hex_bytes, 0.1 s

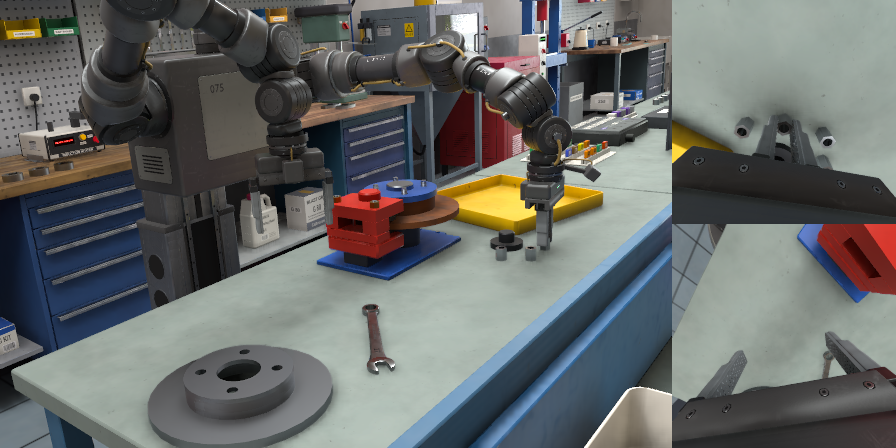R -95 319 1106, 0 100 0, 97 1 23, 110. L 384 434 1261, 0 100 0, -53 0 -85, 18. Base. Camera 459, -2 29 96, 100 7 0

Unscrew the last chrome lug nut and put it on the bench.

80080080080080080000080480380C800800800E82800800800
